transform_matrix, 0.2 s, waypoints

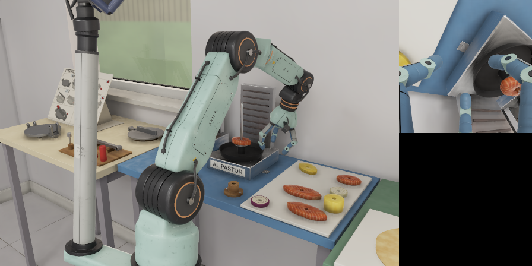R 526 -74 112, 7 29 -95, 15 94 30, 71, tips 0 -43 147, 38 22 146, -38 22 146. Base. Camera -677 -420 580, 84 45 -32, 46 -89 -2
matrix: -0.985 0.155 0.070 0.526 0.169 0.942 0.290 -0.074 -0.021 0.297 -0.955 0.112; gripper: 0.071; thumb: 0.000 -0.043 0.147; index: 0.038 0.022 0.146; middle: -0.038 0.022 0.146
base: 0.000 0.000 0.000

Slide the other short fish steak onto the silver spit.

matrix: -0.989 0.142 0.053 0.517 0.150 0.961 0.233 -0.127 -0.018 0.238 -0.971 0.103; thumb: 0.000 -0.044 0.147; index: 0.037 0.021 0.147
